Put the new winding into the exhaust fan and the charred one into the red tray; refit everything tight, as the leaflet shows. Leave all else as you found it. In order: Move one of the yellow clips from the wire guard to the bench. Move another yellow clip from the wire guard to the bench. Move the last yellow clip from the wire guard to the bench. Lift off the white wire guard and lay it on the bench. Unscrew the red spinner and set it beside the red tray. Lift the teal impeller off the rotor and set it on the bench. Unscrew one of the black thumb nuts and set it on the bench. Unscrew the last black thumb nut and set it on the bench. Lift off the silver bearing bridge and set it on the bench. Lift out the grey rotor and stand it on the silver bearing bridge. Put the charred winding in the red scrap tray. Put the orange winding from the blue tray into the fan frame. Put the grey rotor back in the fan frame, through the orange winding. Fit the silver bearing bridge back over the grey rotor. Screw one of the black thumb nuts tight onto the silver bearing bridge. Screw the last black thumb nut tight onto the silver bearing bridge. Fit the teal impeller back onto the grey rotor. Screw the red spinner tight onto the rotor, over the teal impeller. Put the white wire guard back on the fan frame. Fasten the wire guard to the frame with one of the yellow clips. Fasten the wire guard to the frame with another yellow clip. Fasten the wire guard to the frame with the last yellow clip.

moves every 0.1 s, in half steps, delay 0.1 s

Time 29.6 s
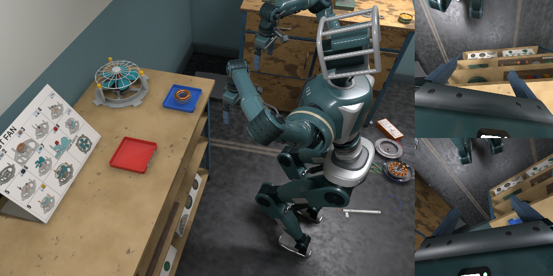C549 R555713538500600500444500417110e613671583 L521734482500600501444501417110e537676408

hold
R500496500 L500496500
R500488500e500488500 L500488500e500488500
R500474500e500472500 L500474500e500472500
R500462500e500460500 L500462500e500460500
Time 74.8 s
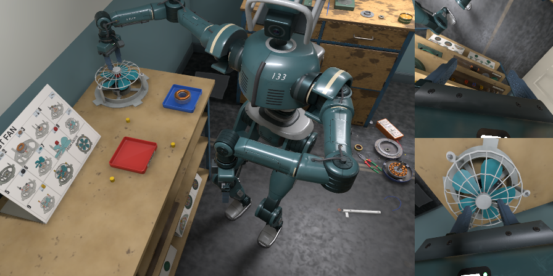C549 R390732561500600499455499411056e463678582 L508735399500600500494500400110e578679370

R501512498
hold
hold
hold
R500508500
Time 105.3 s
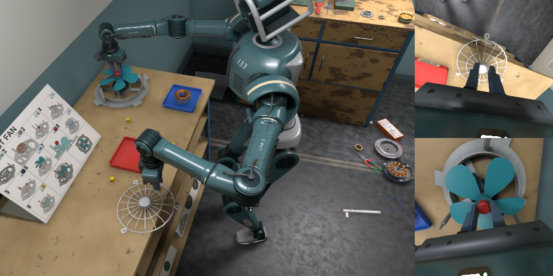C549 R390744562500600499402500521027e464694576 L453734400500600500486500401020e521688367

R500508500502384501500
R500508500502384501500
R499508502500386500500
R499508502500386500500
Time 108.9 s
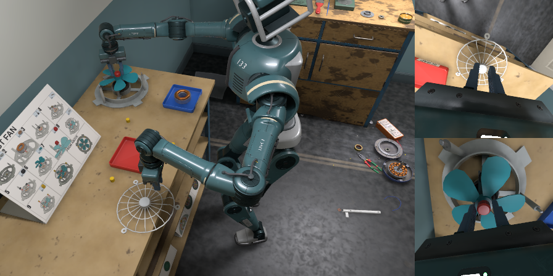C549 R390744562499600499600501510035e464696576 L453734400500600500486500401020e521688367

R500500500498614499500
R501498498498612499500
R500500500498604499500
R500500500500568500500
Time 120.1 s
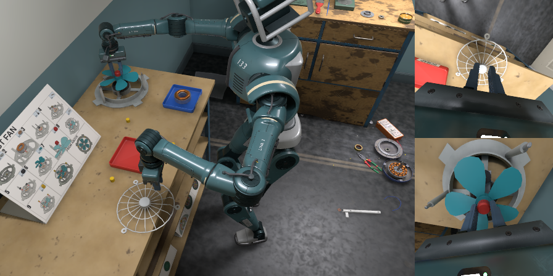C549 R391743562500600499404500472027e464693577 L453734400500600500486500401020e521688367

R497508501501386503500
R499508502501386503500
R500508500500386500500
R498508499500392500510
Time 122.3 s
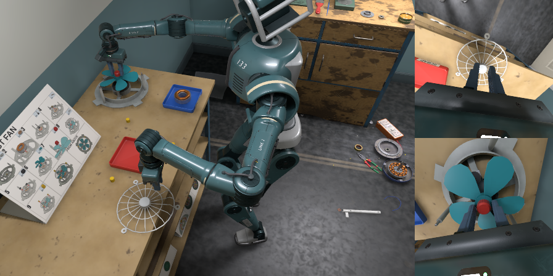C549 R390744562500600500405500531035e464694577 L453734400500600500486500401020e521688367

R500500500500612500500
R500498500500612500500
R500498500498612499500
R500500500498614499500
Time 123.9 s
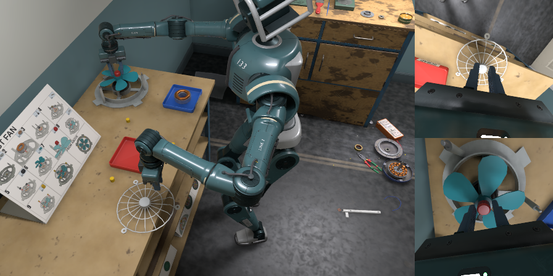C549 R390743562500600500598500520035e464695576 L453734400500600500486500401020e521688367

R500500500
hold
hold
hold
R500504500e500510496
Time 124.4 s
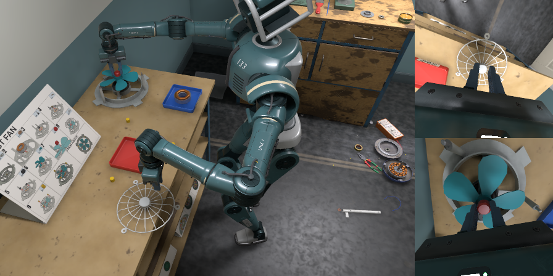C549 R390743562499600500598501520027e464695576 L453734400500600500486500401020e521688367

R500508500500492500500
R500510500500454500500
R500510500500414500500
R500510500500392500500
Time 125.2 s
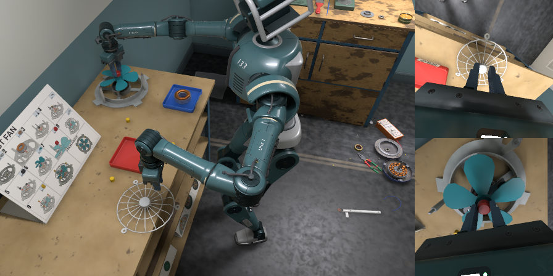C549 R390743562499600499536501593027e464695576 L453734400500600500486500401020e521688367

R501510503501386498500
R501510503500388500500
R501510503500388500500
R501510503502386501500
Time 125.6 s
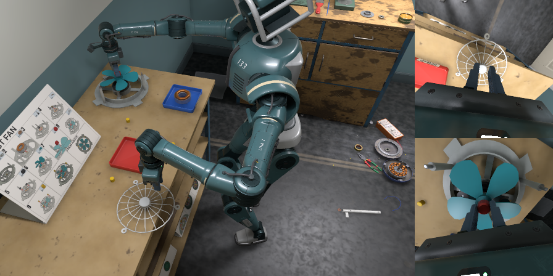C549 R390743562499600499458501591027e464694576 L453734400500600500486500401020e521688367

R499510502503386499500
R499510502503386499500
R499510502500388500500
R501510503500388500500
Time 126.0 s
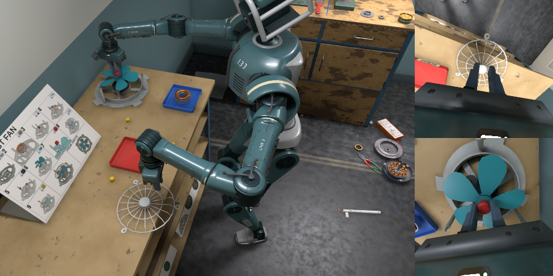C549 R390743561500600499405500532027e464693576 L453734400500600500486500401020e521688367

R501510503502386501500
R499510502502386501500
R498510503500386500500
R498510503500386500500
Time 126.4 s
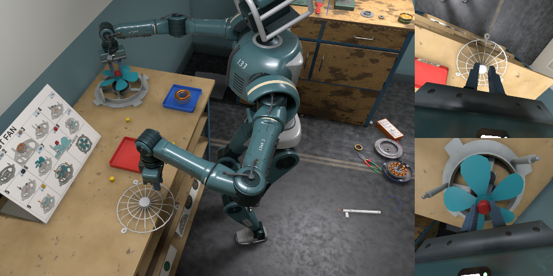C549 R391743561500600499411499454027e464693577 L453734400500600500486500401020e521688367

R499510502502388501500
R499510502502388501500
R499508502500394500500
R499504502500430500500
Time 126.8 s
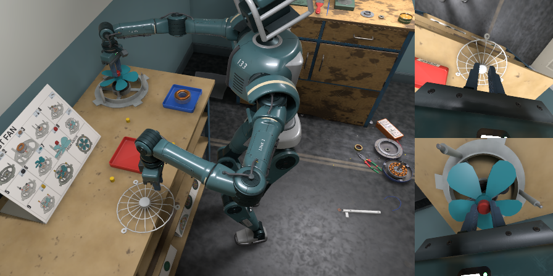C549 R390743562499600500471499404027e464692577 L453734400500600500486500401020e521688367

R499500502
R499494502
R499488502
R500488500
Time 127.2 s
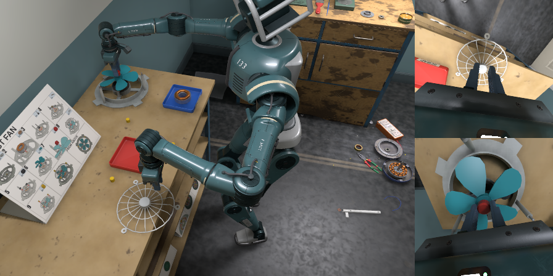C549 R390742562500600500491499400027e464692577 L453734400500600500486500401020e521688367

hold
hold
hold
R499478502
R499460502
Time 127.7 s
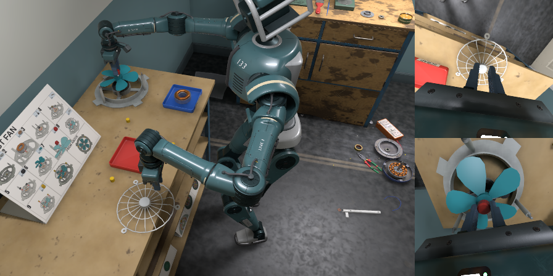C549 R390741562500600500491499400027e464691577 L453734400500600500486500401020e521688367

R500464500
hold
hold
hold
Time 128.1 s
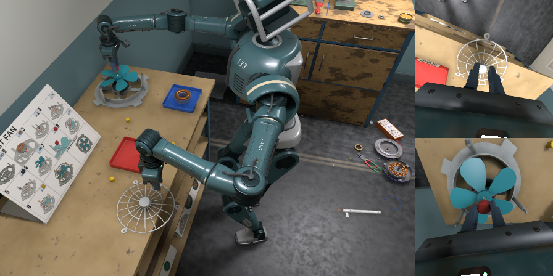C549 R390735562499600500491499400027e464688577 L453734400500600500486500401020e521688367

B500500503
B499501511
B499502523
B498503535
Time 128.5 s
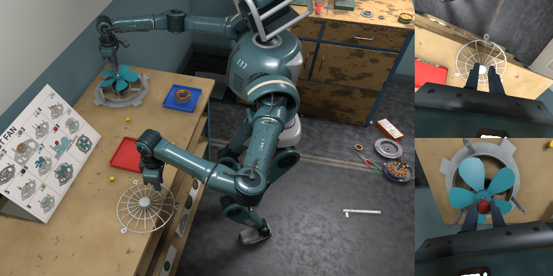C549 R390736560500600499492499400027e463688576 L454734399500600500487500401020e522688366

B498503546
B497504556
B497504565
B496505572
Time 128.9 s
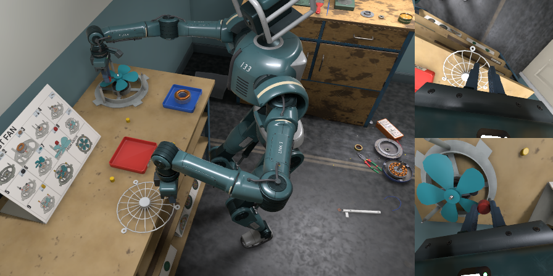C549 R384736538500600499505499400027e455688562 L469734386500600500500500400020e540688362

B496505577
B495505580
B496505581
R500500500 B496506580
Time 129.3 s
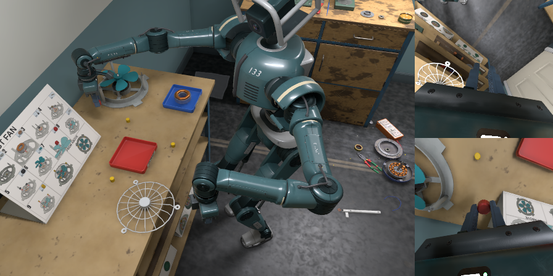C549 R382736497500600500527500404027e445688537 L497734368500600500521500402020e572688360

B496506577
B496505573
B496504567
B497504559
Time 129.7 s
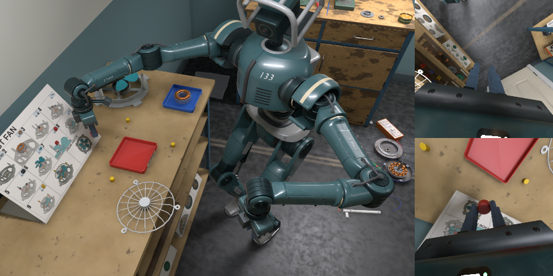C549 R388736456500600500548500412027e441688509 L530734356499600500543500410020e605688365

B497504550
B498503539
B499502527
B500501514
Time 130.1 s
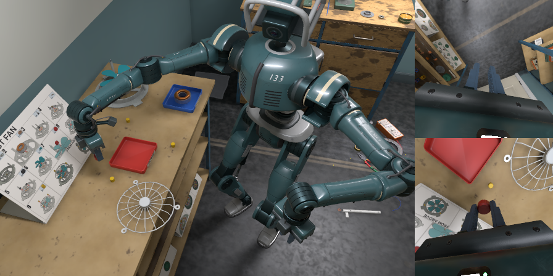C549 R398736431500600500560500420027e442688491 L553734352499600500556500417020e625688373

hold
hold
hold
hold
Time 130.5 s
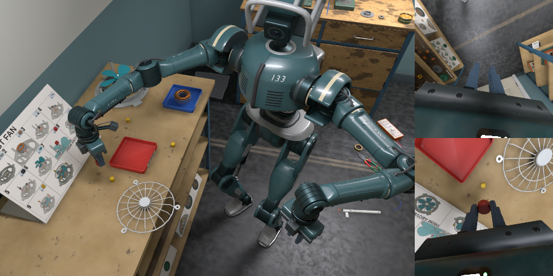C549 R399736427500600499562500422027e443688488 L556734352500600500558500418020e628688374

hold
R524508514
R549516531
R565520543
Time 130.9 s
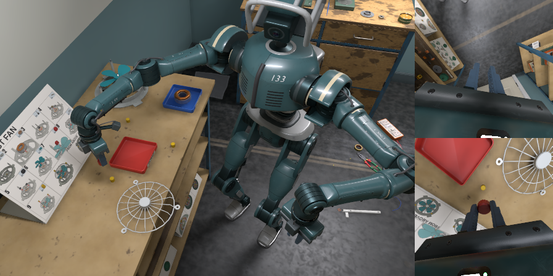C549 R402737428499600500562500422027e441689491 L556735352500600500558500418020e628688374

R577522547
R585524549
R585526552
R585526552
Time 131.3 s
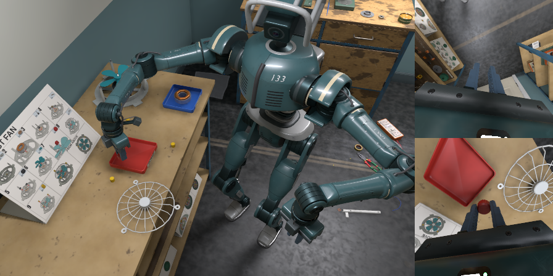C549 R418741438499600499562500422027e436695509 L556734352500600500558500418020e628688374

R585526552
R585524552
R585526552
R582530550
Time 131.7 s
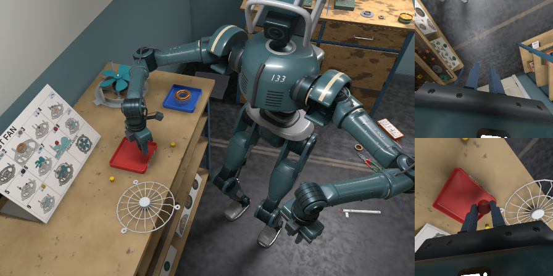C549 R435746448499600499562500422027e435698523 L556734352500600500558500418020e628688374

R572538544
R558550536
R540566523
R522572513
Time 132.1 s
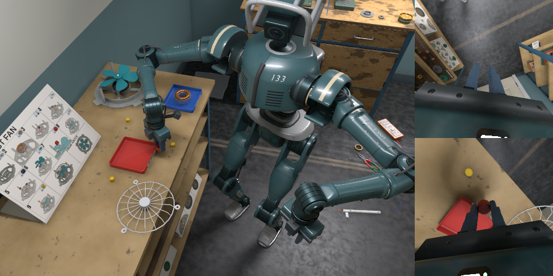C549 R449755457499600499562500422027e436701531 L556734352500600500558500418020e628688374

R509556505
R502536501
R500522500
R500514500
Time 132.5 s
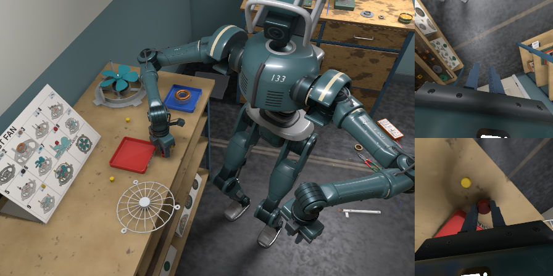C549 R451766458500600499562500422027e437706532 L556734352500600500558500418020e628688374

R500506500
hold
hold
R500502500500502500511
hold
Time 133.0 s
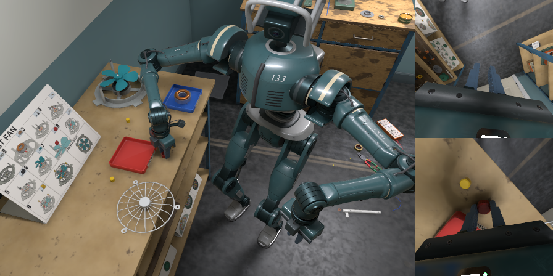C549 R451767458499600500562500422027e437706532 L556734352500600500558500418020e628688374

hold
hold
R500494500
R500478500
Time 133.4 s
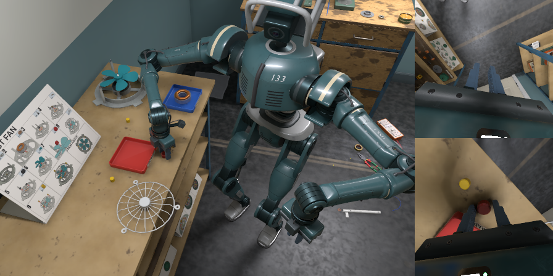C549 R451767458499600500561500421038e437706532 L556734352500600500558500418020e628688374

R496456502500502500514
R492434509500510500500
R487428522500518500500
R475438543500520500500
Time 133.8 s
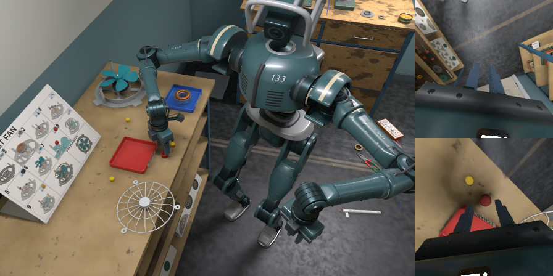C549 R450757459499600499558500418051e437703533 L556734352500600500558500418020e628688374

R464454562501520498500
R456468576501520498500
R451476585500522500500
R449482588500522500500
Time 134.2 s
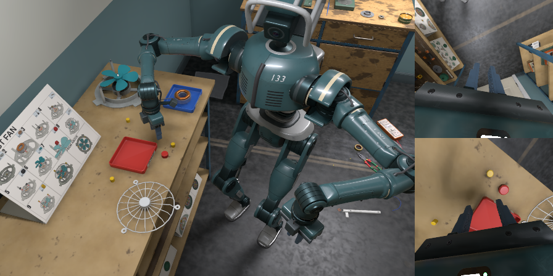C549 R442748473500600499545500411052e439697546 L556734352500600500558500418020e628688374

R446482589500520500500
R447480587501520498500
R449480588500522500500
R449480588502522501500
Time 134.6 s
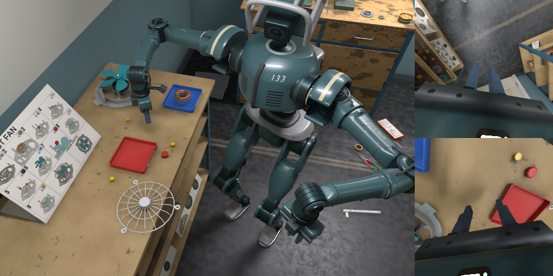C549 R431744491500600499531499405052e446690563 L556734352500600500558500418020e628688374

R449482588502520501500
R447480587500520500500
R446480589500520500500
R446480589500520500500
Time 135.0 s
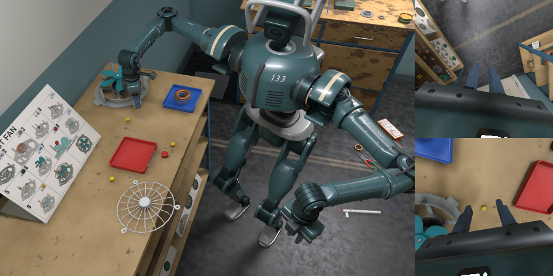C549 R420740510500600499516499401052e455684575 L556734352500600500558500418020e628688374

R449482588503522499500e530490529
R449482588502522501500e525494521
R446482589500520500500e520492517
R448484590500520500500e519496516
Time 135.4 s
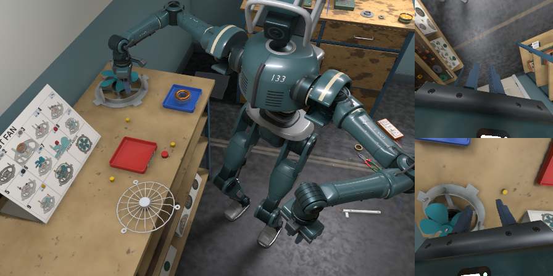C549 R410736528500600499501499400052e462681582 L556734352500600500558500418020e628688374

R448486590502522501500e511498509
R447488592502522501500
R447492592502520501500
R448498585500520500500
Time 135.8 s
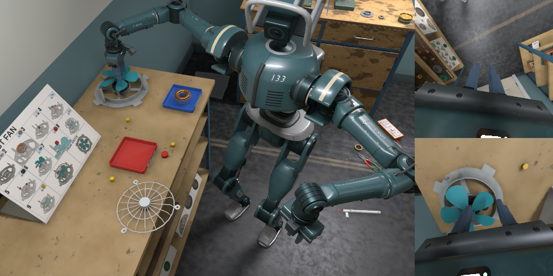C549 R399733547500600499486499401052e464680584 L556734352500600500558500418020e628688374

R456512572500520500500
R468540551502522501500
R482556531502518501500
R493550512
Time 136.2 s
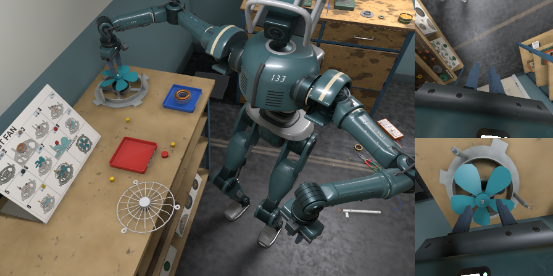C549 R391738561500600499471499404052e463681583 L556734352500600500558500418020e628688374

R498532503
hold
hold
R501500498
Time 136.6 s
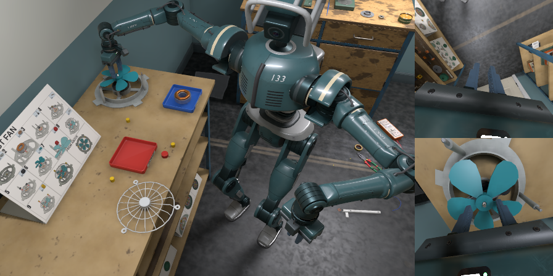C549 R390744562500600499469499405052e462681582 L556734352500600500558500418020e628688374

hold
R500504500500502500500
R501512498
R499518497502500501497
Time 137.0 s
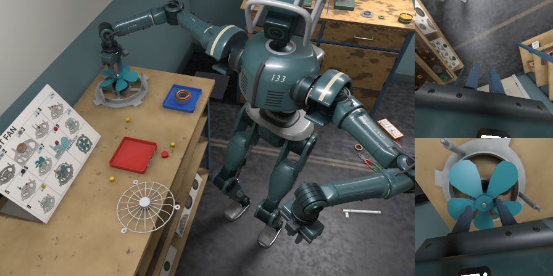C549 R390744562500600499468499405052e462681582 L556734352500600500558500418020e628688374

R499516497
R500510500500500500500
R500506500
R500504500
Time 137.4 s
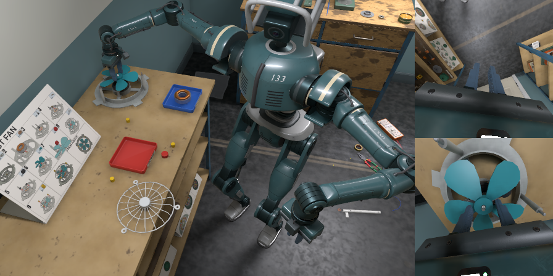C549 R390747561500600500468500405049e462681582 L556734352500600500558500418020e628688374

hold
hold
R500500500500500500460
R500500500500500500460
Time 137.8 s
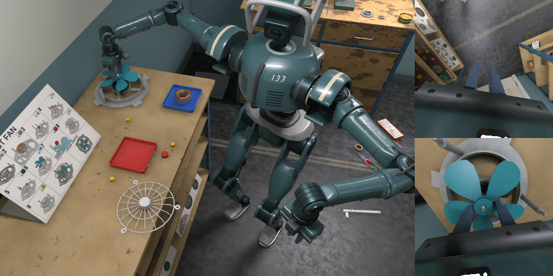C549 R390748561500600500468500405049e462681582 L556734352500600500558500418020e628688374

R500500500500500500460
R500500500500500500490
R500500500500500500490
R500498500500500500490
R500494500
R500488500
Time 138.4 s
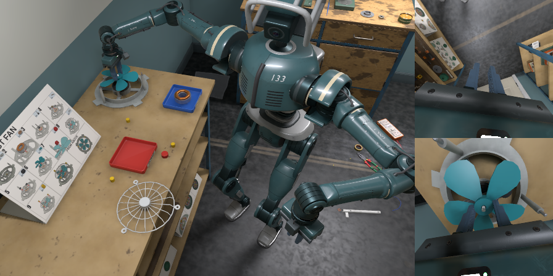C549 R390748561500600500468500405039e462681582 L556734352500600500558500418020e628688374

R500482500
R500476500
R500468500
R500462500
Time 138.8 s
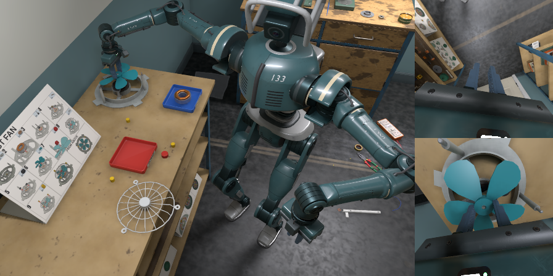C549 R390744561500600500468500405039e462681582 L556734352500600500558500418020e628688374

R500456500
R500462500
R500472500
R500486500
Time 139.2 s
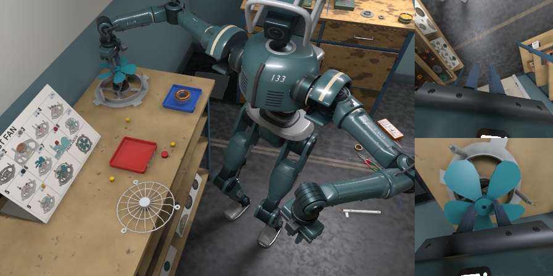C549 R390736561500600500468500405039e463680582 L556734352500600500558500418020e628688374

hold
hold
R510474487
R523454469e509502508
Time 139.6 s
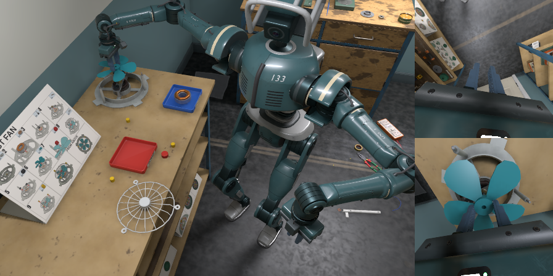C549 R390734561500600500468500405039e463680582 L556734352500600500558500418020e628688374

R541458445e516500512
R558480425e516496512
R567494416498500499500e515494511
R568500415e511498509
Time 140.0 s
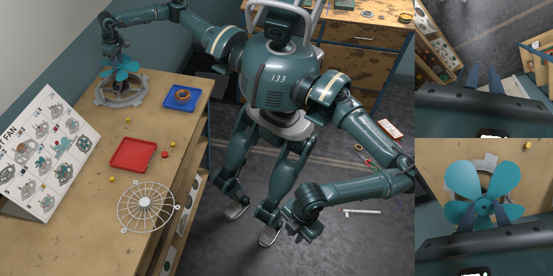C549 R398727551499600500468500405039e465680584 L556735352500600500558500418020e628688374

R568508415e503500502
R565516415e497502498
R564528417e493504496
R563536419e485502489
